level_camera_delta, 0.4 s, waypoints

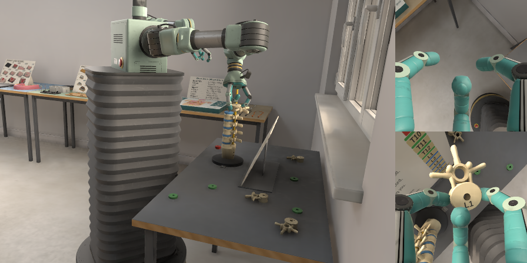R 160 233 1303, 2 91 -41, -100 3 2, 37, tips 0 -25 136, 27 19 149, 18 -11 95. L 38 87 2005, 44 81 40, 83 -19 -53, 48, tips 0 32 139, 38 -22 146, 18 11 95. Base. Camera 523, 1 25 97, 100 -5 0

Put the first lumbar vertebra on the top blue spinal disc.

R471395642498450502485t500504498i492491497m500500500 L499500501500500500501t500500500i500500500m500500500 B500500500
